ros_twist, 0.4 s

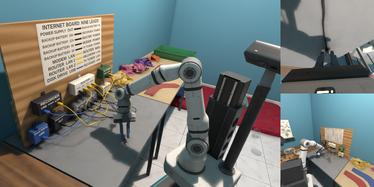R 349 -252 790, 23 50 -84, -90 44 1, 21. Base. Camera 833 341 1457, -61 -64 -47, -76 64 10

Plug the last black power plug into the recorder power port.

twist: {linear: {x: 0.005, y: 0.012, z: -0.027}, angular: {x: 0.00, y: 0.00, z: 0.00}}
gripper: {position: 0.021}
cmd_vel: {linear: {x: 0.000, y: 0.000}, angular: {z: 0.000}}
